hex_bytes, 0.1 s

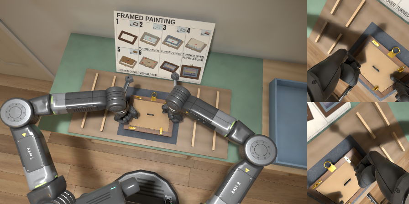R 29 960 295, -63 77 -1, 77 63 2, 0, tips 21 44 81, 17 48 125, 6 44 75, -10 40 66, -22 38 60. L -93 945 268, 61 75 -25, 69 -66 -28, 0, tips 21 -44 80, 16 -56 127, 6 -44 74, -10 -40 66, -22 -38 60. Base. Camera 1012, -2 94 34, 100 2 0

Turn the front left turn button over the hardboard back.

7DE7E48427CD7FE7E1FFF8008008008008008008008008008008008008008008007287CF7E8800800800FFF8008008008038117FC800800800800800800800800800800800800
